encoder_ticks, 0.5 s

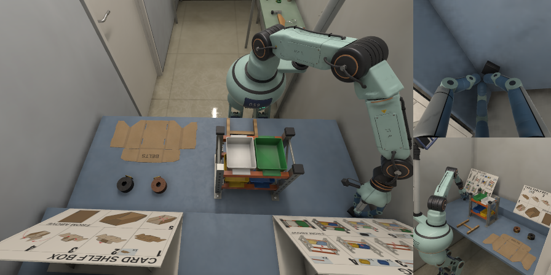R joints -32 54 70 -34 31 -63, 605 333 44, 41 0 -91, -46 87 -20, 7, tips 0 -12 146, 10 6 145, -10 5 146. Torso joints 249. Base. Camera 762 -240 842, -52 -3 -86, -3 100 -2
1686,2663,2845,1666,2406,1332,7,0,-12,146,10,6,145,-10,5,146,249,0,0,2048

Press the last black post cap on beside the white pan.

1688,2686,2837,1653,2392,1346,0,0,-8,145,6,4,145,-6,3,145,249,0,0,2048
